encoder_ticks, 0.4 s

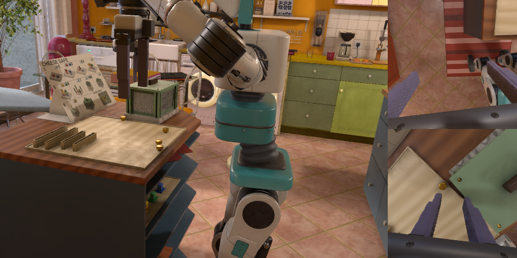R joints 114 39 -114 71 -70 89 88, 558 -301 1052, 0 0 -100, -87 -50 0, 41. L joints 151 76 -114 115 -61 115 -137, 310 369 1170, 0 0 -100, 0 -100 0, 128. Torso joints 392. Base. Camera 38 1182 1356, 14 -94 -32, -98 -16 5
3344,2497,755,2858,1248,3055,3048,41,3765,2915,746,3362,1349,3359,487,128,392,0,0,2048

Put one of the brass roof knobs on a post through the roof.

3335,2460,747,2828,1260,3045,3249,41,3765,2915,746,3362,1349,3359,486,128,392,0,0,2048
